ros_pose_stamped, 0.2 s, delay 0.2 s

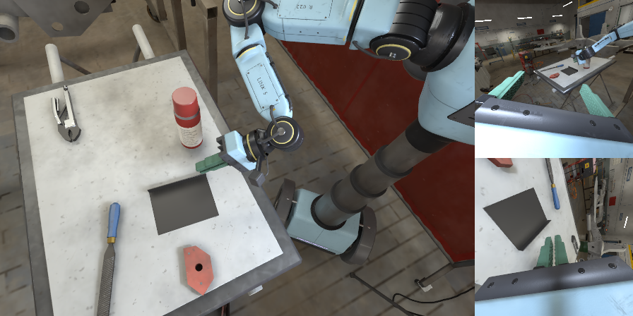R 336 -541 1156, 42 -75 -51, 24 -45 86, 6. L 398 93 1336, 19 -98 -7, -92 -15 -37, 110. Camera 577 -405 1714, -46 -11 -88, -33 94 6
right_pose: {position: {x: 0.3363, y: -0.5410, z: 1.1561}, orientation: {x: 0.842, y: 0.213, z: 0.125, w: 0.480}}
right_gripper: {position: 0.0061}
left_pose: {position: {x: 0.3983, y: 0.0935, z: 1.3359}, orientation: {x: 0.466, y: -0.563, z: 0.598, w: 0.328}}
left_gripper: {position: 0.1100}

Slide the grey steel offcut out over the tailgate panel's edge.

right_pose: {position: {x: 0.3551, y: -0.5580, z: 1.1464}, orientation: {x: 0.873, y: 0.106, z: 0.176, w: 0.443}}
right_gripper: {position: 0.0193}
left_pose: {position: {x: 0.3987, y: 0.0930, z: 1.3356}, orientation: {x: 0.466, y: -0.564, z: 0.598, w: 0.328}}
